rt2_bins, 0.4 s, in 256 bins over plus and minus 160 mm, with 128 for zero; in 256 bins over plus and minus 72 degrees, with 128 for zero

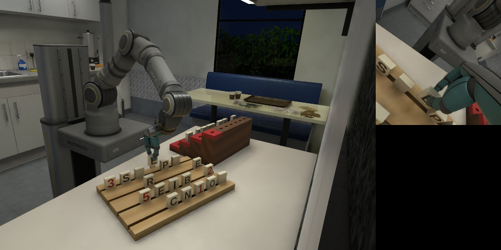R 398 -91 931, 0 0 -100, -95 31 0, 2, tips 13 28 104, 13 49 105, 5 37 57. Base. Camera 842 -627 1274, -48 81 -32, 85 52 4

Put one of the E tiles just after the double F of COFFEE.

0 132 147 169 128 128 173 255 128 128 128 128 129 128 128 129 126 128 128 128
